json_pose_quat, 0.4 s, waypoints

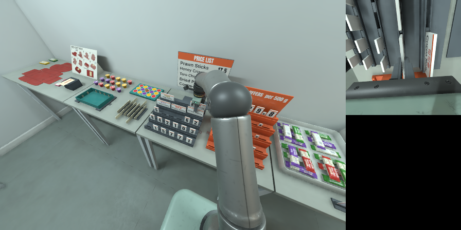R 575 276 142, 0 0 -100, 100 0 0, 5. Base. Camera 5 183 684, 62 29 -73, 42 -91 0
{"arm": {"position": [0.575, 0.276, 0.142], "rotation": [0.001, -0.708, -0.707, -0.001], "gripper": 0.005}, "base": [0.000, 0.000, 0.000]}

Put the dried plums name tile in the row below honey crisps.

{"arm": {"position": [0.578, 0.229, 0.205], "rotation": [0.001, -0.708, -0.707, -0.003], "gripper": 0.000}}
